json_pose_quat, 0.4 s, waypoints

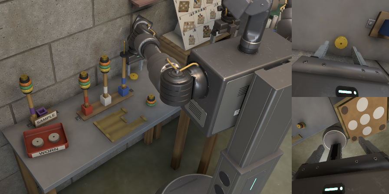R 358 -199 1046, 0 0 -100, 0 -100 0, 110. L 653 90 772, 0 0 -100, -16 99 0, 70. Base. Camera -554 767 1850, 62 -39 -68, -49 -87 6
{"right": {"position": [0.358, -0.199, 1.046], "rotation": [0.000, 1.000, 0.000, 0.000], "gripper": 0.110}, "left": {"position": [0.653, 0.090, 0.772], "rotation": [0.000, -0.079, 0.997, 0.002], "gripper": 0.070}, "base": [0.000, 0.000, 0.000]}

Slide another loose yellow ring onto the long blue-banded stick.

{"left": {"position": [0.654, 0.092, 0.735], "rotation": [0.001, -0.078, 0.997, 0.002]}}
